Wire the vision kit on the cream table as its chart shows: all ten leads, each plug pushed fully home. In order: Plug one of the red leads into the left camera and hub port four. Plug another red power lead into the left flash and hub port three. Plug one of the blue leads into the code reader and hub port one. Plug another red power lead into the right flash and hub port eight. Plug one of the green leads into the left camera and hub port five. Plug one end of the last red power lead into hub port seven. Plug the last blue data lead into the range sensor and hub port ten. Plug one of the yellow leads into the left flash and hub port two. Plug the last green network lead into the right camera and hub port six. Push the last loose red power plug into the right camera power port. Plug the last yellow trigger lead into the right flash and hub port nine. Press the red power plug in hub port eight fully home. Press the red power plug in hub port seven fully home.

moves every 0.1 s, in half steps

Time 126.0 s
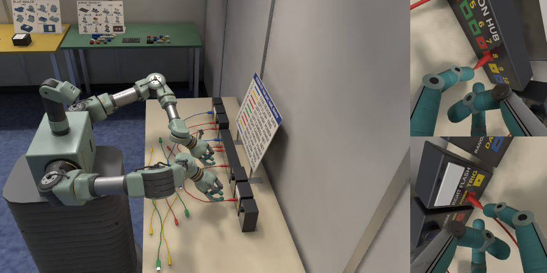C537 R524756490569573501427569499024t500529602i513508647m487508647e467679430 L517759549567573515571431516023t500472603i514492646m487492646e447686597

R426478427498548501500 L425472495501452502500
R430484426498550501500 L426478499501450502500
R430484426500550500500 L427480501500448500500
R430484426501552502500 L427480501500448500500e512468446
R431484428501552502500 L426480499500448500500
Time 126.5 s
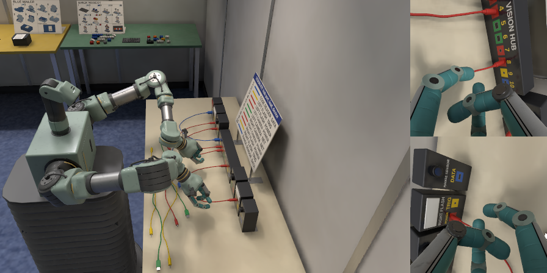C537 R512753477566573481430569520024t500528602i513508647m487508647e464671429 L504755549559573534563432537023t500472603i514492646m487492646e450678588

R431486428499550503500 L427482496501450502500
R431488430498550501500 L427484494501450502500
R429492430501550502500 L429488494499450503500
R430496434503550501500 L428492492496450501500
R430500434503550503500 L428498492494448502500
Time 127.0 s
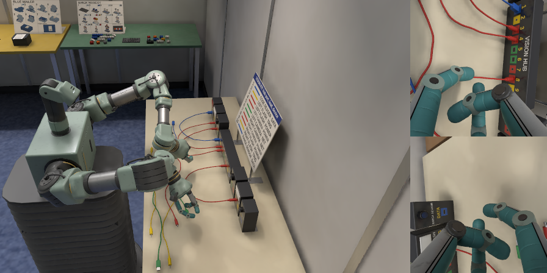C537 R496751461554574459442567545024t500528602i513508647m487508647e462668427 L488752549543574552546433558023t500472603i514492646m487492646e451674578

R431504436505550503500e495502477 L428502492494450502500
R431506436506550504500 L428506492493450504500
R432508438506550504500 L430508491492450502500
R432510440506548506500 L429510489492450502500
R430512440506548506500 L431510489492450502500
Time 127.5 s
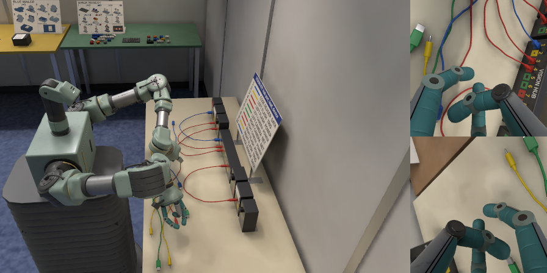C537 R483753448536577447459564565024t500529602i513508647m487508647e460669420 L474753547522577560524436573023t500472603i514492646m487492646e453677575

R430512440508548504500 L431512487492450502500
R431510442508550504500 L432512486490450503500
R430514447508550504500 L434516484490452503500
R432520451508548504500 L438520482492454502500
R442532464506540504500 L445532480494460502500
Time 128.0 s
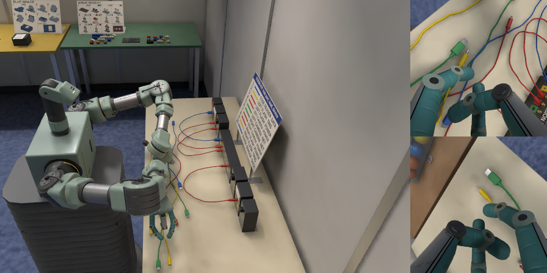C537 R469756436515581443481559578024t500529602i513508647m487508647e458674409 L460756544501581559499441581023t500472603i514492646m487492646e455685575

R455542479503528503500 L458542480494468502500
R474546492501516502500 L472548484
R487544500 L485546492
R494530502 L493532498
hold
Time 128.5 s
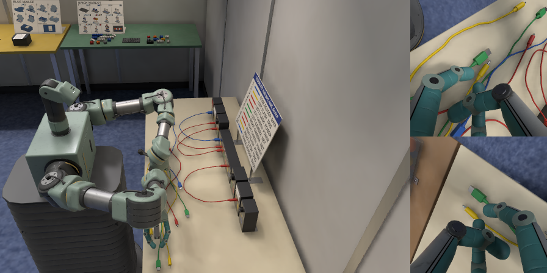C537 R463765433507582442490558581024t500528602i513508647m487508647e459683406 L455765541492582557488443581023t500472603i514492646m487492646e457695574

L498504501500500500500
hold
hold
hold
hold
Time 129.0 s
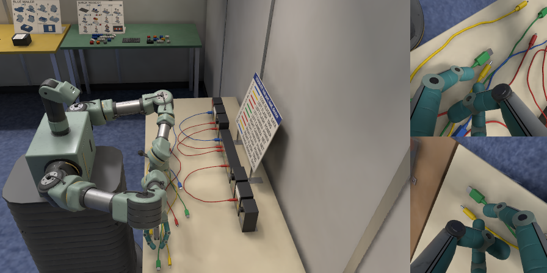C537 R463766433507582443490558581024t500528602i513508647m487508647e460683406 L455766541492582557488443581023t500472603i514492646m487492646e457696574

hold
R499498503 L497498505
hold
hold
hold
hold
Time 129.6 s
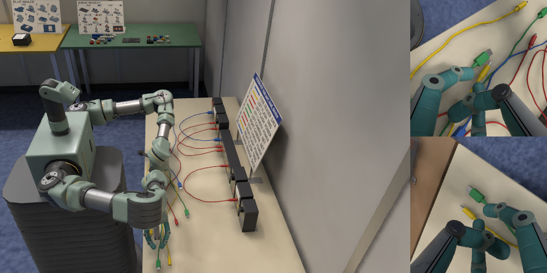C537 R463766434507582443490558581024t500529602i513508647m487508647e460683406 L455766541492582557488443581023t500472603i514492646m487492646e457696574

hold
R499510496489500497500 L499512509513500502500
R501524489478500497500 L497526516524500503500
R501540483474500498500 L497542522527500504500
R502544480480500498500 L495546525520498502500
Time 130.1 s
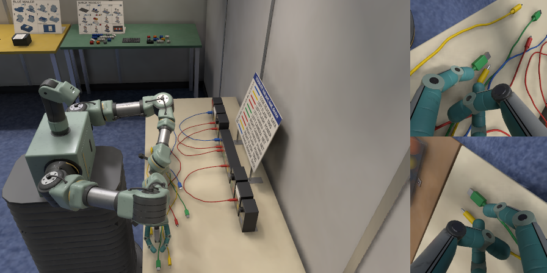C537 R464770432507575435491566575024t500529602i513508647m487508647e462685411 L455770544490575565489434574023t500472603i514492646m487492646e458697570

R500540481 L495540525
R499530484 L494532521504500501500
R498522482 L493522519
R499514484 L493516519
R500510485 L497512516
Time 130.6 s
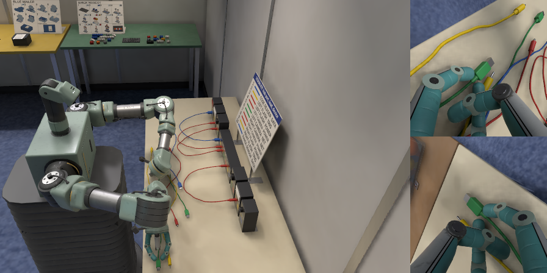C537 R464775428508574433491568573024t500528602i513508647m487508647e464690412 L454776547490573568490432572023t500472603i514492646m487492646e459702570

R499508490 L497508511
L498506507
Li500498501m499498502
Ri502503501m498503501 Li500496502m498496502
Ri502505502m497505501 Li500494503m497494503
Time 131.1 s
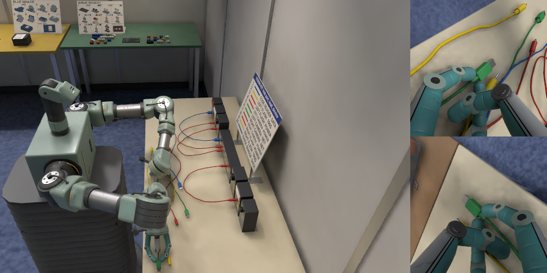C537 R464776427508574433491568573021t500528602i512506646m487506646e463691411 L454776548490573568490432572021t500472603i513494646m488494646e458702571

Ri503506503m497507502 Li501492504m496492504
Ri504508504m496508503 Lt500500499i502490504m495490504
Ri506509504m496510503 Li504489503m495488503
hold
hold
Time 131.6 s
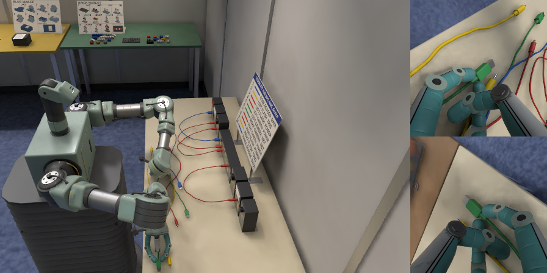C537 R464776427508573433492568573022t500529602i512507646m487508646e463691411 L454776548490573568489432572022t500472602i512493647m487493647e458702571

Ri502501500m500500501
Ri503501500
Ri504502501m499501502 Lt500500501i489507495m511506496
Ri504504502m498503502 Li483510489m517509491
Ri505505503m496505503 Lm516509491
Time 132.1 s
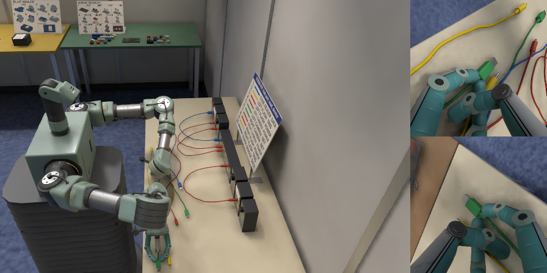C537 R464776427508574433491568573021t500528602i513506646m488505646e463691411 L454777549490573568490432572014t500472603i508498644m491498645e458703571

Ri505507504m495508503 Li486506491m512504493
Li487502493m512500494
Lt500500499i488501494
Lm512500494
hold
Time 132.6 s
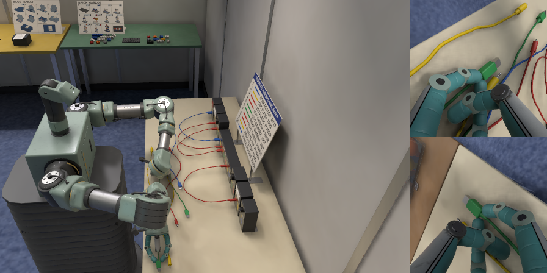C537 R464776427508573433491568573022t500528602i513507646m488506646e463691411 L454777549490573567490432572013t500472602i507499643m491498645e458703572

hold
hold
hold
Rt500500499i489495496m512494495
Ri483491490m517491489
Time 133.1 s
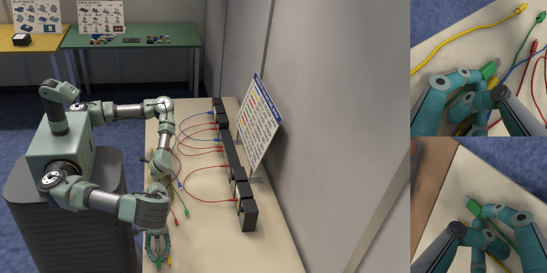C537 R464776427508574433491568573019t500529602i511506646m490506646e463691411 L454777549490573567490432572013t500472602i507499643m491498645e458703572

Rt500500501
Rt500500501i487494492m512494492
Ri488497494m512497494
Rm511498495
hold
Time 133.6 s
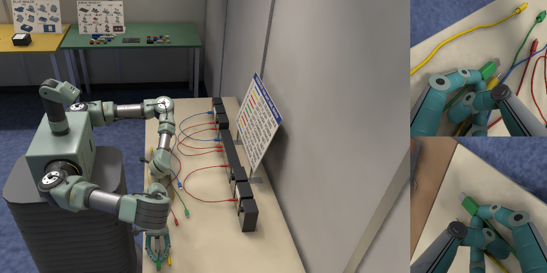C537 R464777427508574433491568573015t500528603i509502645m492502644e463691411 L454777548490573567490432572013t500472602i507499643m491497645e458703571

Rt500500499
Rt500500498
hold
hold
hold
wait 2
